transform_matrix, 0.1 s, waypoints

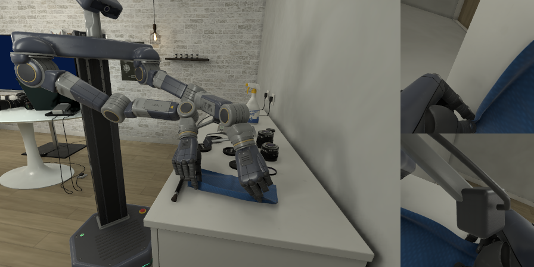R 621 140 18, 28 12 -95, 63 -77 9, 13, tips 15 27 124, 15 67 126, 7 43 74, -10 40 66, -21 40 59. L 773 240 20, 26 44 -86, -67 72 17, 0, tips 12 -40 126, 16 -53 126, 6 -45 63, -10 -43 56, -22 -42 51. Camera 1041 -164 346, -77 56 -31, 58 81 3
right matrix: 0.724 0.630 0.282 0.621 0.625 -0.771 0.117 0.140 0.292 0.092 -0.952 0.018; gripper: 0.013; thumb: 0.015 0.027 0.124; index: 0.015 0.067 0.126; middle: 0.007 0.043 0.074; ring: -0.010 0.040 0.066; little: -0.021 0.040 0.059
left matrix: -0.696 -0.671 0.256 0.773 -0.535 0.722 0.439 0.240 -0.480 0.169 -0.861 0.020; gripper: 0.000; thumb: 0.012 -0.040 0.126; index: 0.016 -0.053 0.126; middle: 0.006 -0.045 0.063; ring: -0.010 -0.043 0.056; little: -0.022 -0.042 0.051

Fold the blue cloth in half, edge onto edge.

right matrix: 0.724 0.629 0.282 0.627 0.625 -0.772 0.119 0.128 0.292 0.090 -0.952 0.018; index: 0.015 0.066 0.126; middle: 0.007 0.044 0.074; little: -0.021 0.039 0.058
left thumb: 0.016 -0.054 0.121; index: 0.018 -0.039 0.121; little: -0.021 -0.041 0.052
